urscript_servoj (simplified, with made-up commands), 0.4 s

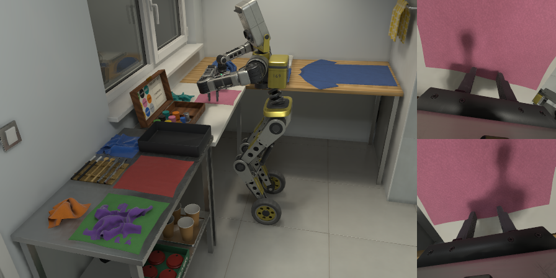R joints 80 72 -95 119 80 -79 -41, 361 -305 24, 0 0 -100, 100 -2 0, 46. L joints 74 4 -88 92 74 -92 -4, 370 -62 26, 0 0 -100, -100 2 0, 45. Torso joints 357. Base. Camera -242 2148 959, 25 -84 -48, -96 -26 -5
right: servoj([1.3961, 1.2646, -1.6526, 2.0790, 1.4007, -1.3806, -0.7142])
right: rq_move(148)
left: servoj([1.2960, 0.0748, -1.5286, 1.6088, 1.2974, -1.6021, -0.0695])
left: rq_move(150)
set_torso([0.357])
set_base([0.000, 0.000, 0.0000])

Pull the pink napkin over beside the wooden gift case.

right: servoj([1.3743, 1.2570, -1.6616, 2.0675, 1.3794, -1.3550, -0.7133])
left: servoj([1.2766, 0.0731, -1.5439, 1.5971, 1.2764, -1.5815, -0.0750])
